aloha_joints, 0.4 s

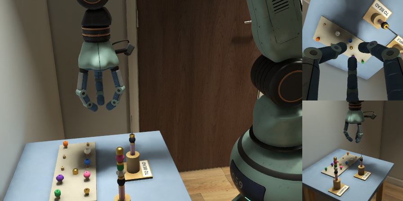R joints 15 4 106 3 59 -98, 398 -102 169, 0 0 -100, 13 99 0, 24, tips 0 -20 147, 17 10 146, -17 9 146. Torso joints 165. Camera 515 535 434, -33 -87 -38, -93 36 0
[0.254, 0.065, 1.851, 0.052, 1.036, -1.719, 0.17, 0.000, -0.020, 0.147, 0.017, 0.010, 0.146, -0.017, 0.009, 0.146, 0.165]

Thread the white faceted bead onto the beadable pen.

[0.308, 0.273, 1.801, 0.072, 0.877, -1.754, 0.17, 0.000, -0.020, 0.147, 0.017, 0.010, 0.146, -0.017, 0.009, 0.146, 0.165]
